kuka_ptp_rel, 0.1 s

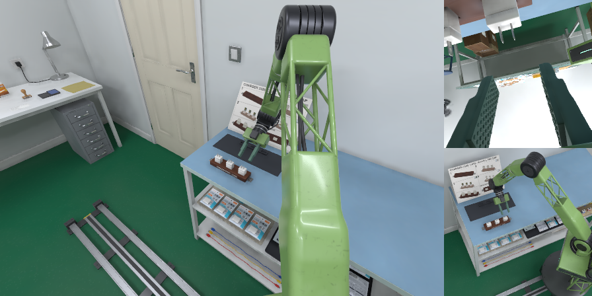R joints 13 45 106 27 82 15, 685 -28 910, -58 60 -55, -72 -70 0, 43. Torso joints 593. Head -9 39. Camera 25 181 1525, 77 -12 -63, -16 -99 0

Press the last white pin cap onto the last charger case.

PTP_REL {A1 -0.32, A2 -2.62, A3 1.32, A4 -0.84, A5 -2.54, A6 0.67}
